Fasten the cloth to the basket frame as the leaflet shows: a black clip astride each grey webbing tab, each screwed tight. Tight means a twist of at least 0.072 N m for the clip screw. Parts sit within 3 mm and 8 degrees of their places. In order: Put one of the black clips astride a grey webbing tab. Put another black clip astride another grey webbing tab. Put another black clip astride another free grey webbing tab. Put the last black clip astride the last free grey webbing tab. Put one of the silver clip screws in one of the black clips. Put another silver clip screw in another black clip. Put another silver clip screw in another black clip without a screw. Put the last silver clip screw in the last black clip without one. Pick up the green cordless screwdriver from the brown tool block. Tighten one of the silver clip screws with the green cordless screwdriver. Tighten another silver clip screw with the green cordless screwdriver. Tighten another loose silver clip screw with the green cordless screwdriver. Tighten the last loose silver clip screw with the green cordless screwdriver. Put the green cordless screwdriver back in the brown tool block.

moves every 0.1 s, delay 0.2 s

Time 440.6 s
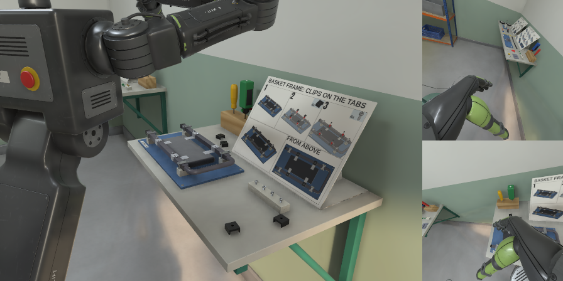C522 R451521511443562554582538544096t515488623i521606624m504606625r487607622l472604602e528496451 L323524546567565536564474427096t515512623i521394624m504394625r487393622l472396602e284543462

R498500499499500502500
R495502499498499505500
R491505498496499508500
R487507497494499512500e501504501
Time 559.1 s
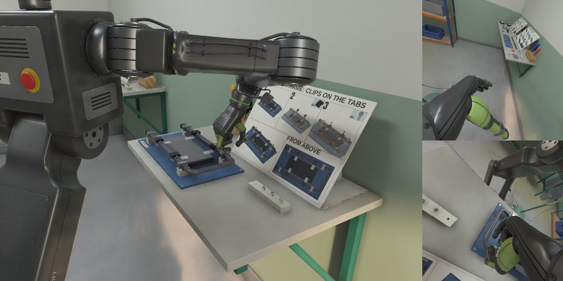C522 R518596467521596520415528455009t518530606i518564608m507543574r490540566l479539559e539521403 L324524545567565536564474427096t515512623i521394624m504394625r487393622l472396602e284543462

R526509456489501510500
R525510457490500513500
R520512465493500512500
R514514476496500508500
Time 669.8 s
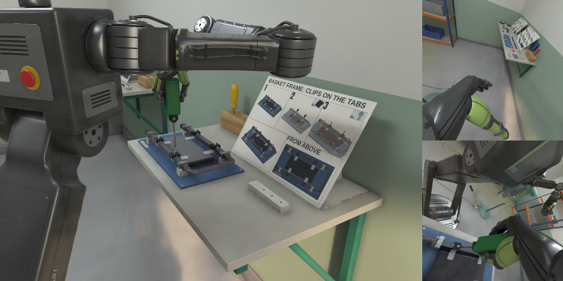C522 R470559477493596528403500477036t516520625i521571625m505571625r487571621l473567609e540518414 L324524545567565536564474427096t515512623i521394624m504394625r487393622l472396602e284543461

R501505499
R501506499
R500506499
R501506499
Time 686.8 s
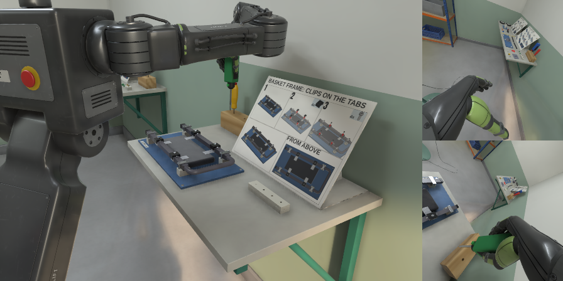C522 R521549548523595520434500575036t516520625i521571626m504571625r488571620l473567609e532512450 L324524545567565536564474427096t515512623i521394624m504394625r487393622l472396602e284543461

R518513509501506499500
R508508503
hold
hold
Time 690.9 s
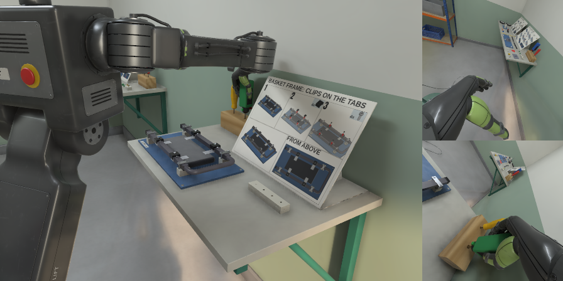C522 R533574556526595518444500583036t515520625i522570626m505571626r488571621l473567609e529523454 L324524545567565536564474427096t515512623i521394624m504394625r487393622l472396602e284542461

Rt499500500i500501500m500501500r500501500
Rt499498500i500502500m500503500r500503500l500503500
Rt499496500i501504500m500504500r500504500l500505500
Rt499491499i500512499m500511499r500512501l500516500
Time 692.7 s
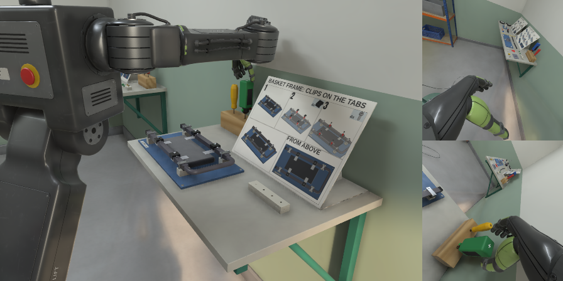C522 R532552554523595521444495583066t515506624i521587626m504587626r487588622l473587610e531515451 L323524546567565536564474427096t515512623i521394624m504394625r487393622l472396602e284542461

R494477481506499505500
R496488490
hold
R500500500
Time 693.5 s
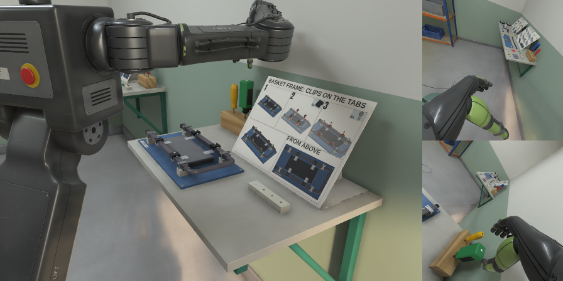C522 R529541547514594530444483581066t515506624i521587626m504587626r487588622l473587610e535514441 L324524546567565536564474427096t515512623i521394624m504394625r487393622l472396602e284542461

hold
hold
hold
hold
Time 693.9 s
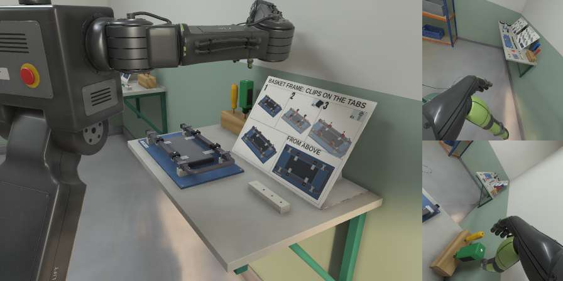C522 R529541547514594530444483581066t515506624i521587626m504587626r487588622l473587610e535514441 L324524545567565536564474427096t515512623i521394624m504394625r487393622l472396602e284542461

hold
hold
hold
hold
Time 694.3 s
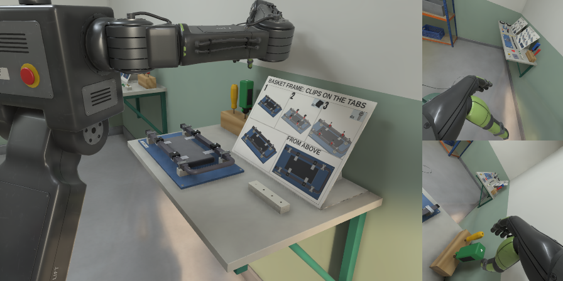C522 R529541547514594530444483581066t515506624i521587626m504587626r487588622l473587610e535514441 L324524545567565536564474427096t515512623i521394624m504394625r487393622l472396602e284542461

done
